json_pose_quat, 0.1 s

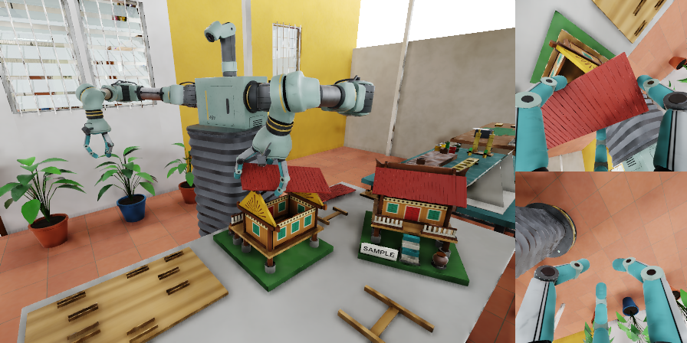R 433 -378 260, 0 0 -100, 19 -98 0, 40, tips 0 -28 146, 24 14 147, -25 14 146. L 389 406 298, -17 -42 -89, 75 -65 16, 113, tips 0 66 147, 55 -31 147, -57 -33 147. Base. Camera 912 759 530, -77 -54 -33, -57 82 -2
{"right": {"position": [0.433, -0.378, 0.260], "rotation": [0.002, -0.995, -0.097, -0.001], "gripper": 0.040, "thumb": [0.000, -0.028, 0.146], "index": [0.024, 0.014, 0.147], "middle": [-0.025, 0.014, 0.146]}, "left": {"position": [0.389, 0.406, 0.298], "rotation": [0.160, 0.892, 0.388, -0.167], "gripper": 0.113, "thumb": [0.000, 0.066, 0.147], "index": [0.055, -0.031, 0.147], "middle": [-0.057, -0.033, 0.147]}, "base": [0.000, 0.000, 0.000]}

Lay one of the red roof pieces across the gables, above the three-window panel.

{"right": {"gripper": 0.041, "thumb": [0.000, -0.028, 0.147], "index": [0.025, 0.014, 0.147], "middle": [-0.025, 0.014, 0.147]}, "left": {"position": [0.387, 0.431, 0.295], "rotation": [0.181, 0.849, 0.448, -0.216], "gripper": 0.098, "thumb": [0.000, 0.064, 0.147], "index": [0.045, -0.029, 0.147], "middle": [-0.047, -0.030, 0.148]}}
